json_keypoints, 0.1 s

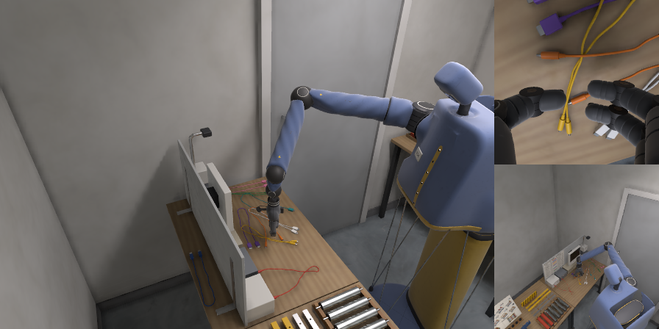R 780 -112 74, -2 -1 -100, -15 -99 1, 22, tips 0 -23 158, 15 21 160, -15 22 160. Base. Camera 955 1218 1389, -3 -83 -56, -100 6 -3
{"arm": {"points": [782.2, -111.7, 193.6, 783.6, -91.4, 73.4, 777.1, -133.3, 73.7], "thumb": [0.0, -23.5, 158.4], "index": [15.2, 21.4, 159.8], "middle": [-15.2, 21.5, 160.5]}, "base": [0.0, 0.0, 0.000]}

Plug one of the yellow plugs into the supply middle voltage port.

{"arm": {"points": [778.1, -106.1, 194.2, 778.3, -84.8, 74.2, 772.8, -127.0, 74.2], "thumb": [0.0, -23.9, 158.7], "index": [15.2, 21.4, 159.5], "middle": [-15.2, 20.9, 160.5]}, "base": [0.0, 0.1, 0.000]}
